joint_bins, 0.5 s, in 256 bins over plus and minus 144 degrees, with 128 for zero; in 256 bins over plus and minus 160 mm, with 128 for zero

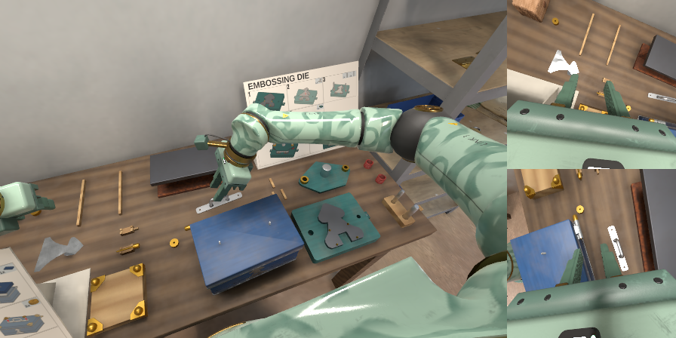R joints 64 34 -83 95 -118 68 -49, 444 -54 998, 2 48 -88, 100 -5 0, 31. L joints 104 62 -123 118 -146 66 59, 475 311 1073, 49 5 -87, 9 -100 0, 44. Torso joints 471. Base. Camera 99 -28 1502, 59 -21 -78, -34 -94 0

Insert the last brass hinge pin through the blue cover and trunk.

128 128 128 128 128 128 128 72 128 128 128 128 128 128 128 103 128 130 217 128
